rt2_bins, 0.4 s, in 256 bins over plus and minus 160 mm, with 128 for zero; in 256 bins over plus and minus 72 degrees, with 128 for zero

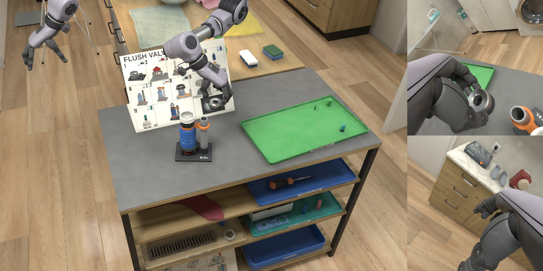R 704 -141 1159, 0 0 -100, 87 -50 0, 96, tips 15 -12 123, 26 105 124, 5 106 125, -16 106 122, -40 102 103. L 397 367 1072, 0 1 -100, 46 -89 -1, 34, tips 15 -23 124, 23 -73 125, 5 -71 125, -12 -43 56, -28 -40 50. Base. Camera 1226 1050 1916, -55 -48 -68, -66 75 0

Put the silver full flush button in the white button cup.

0 128 128 128 128 128 128 0 128 128 128 128 128 128 128 128 128 128 128 128 128 128 128 186 89 129 128 128 131 205 129 125 127 128 129 128 128 129 128 128 128 128 128 128 128 128 128 128
